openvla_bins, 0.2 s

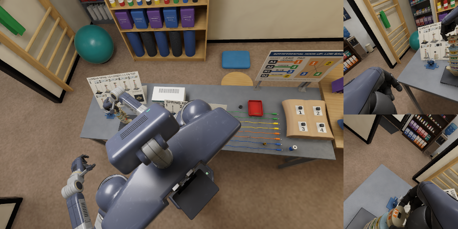R -403 -28 1195, 11 42 90, -99 -4 14, 22, tips 16 20 125, 15 70 125, 6 45 63, -10 43 56, -22 42 51. L -478 273 1011, 20 9 97, 69 69 -21, 30, tips 15 -16 124, 15 -78 125, 7 -43 74, -10 -40 66, -21 -39 59. Base. Camera 1305, -14 -39 -91

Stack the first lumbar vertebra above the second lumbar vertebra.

129 130 133 128 128 128 20 128 128 128 128 128 128 128 128 128 128 128 128 128 128 128 128 128 128 128 128 128 81 128 128 128 128 128 128 128 128 128 128 128 128 128 128 128 128 128 128
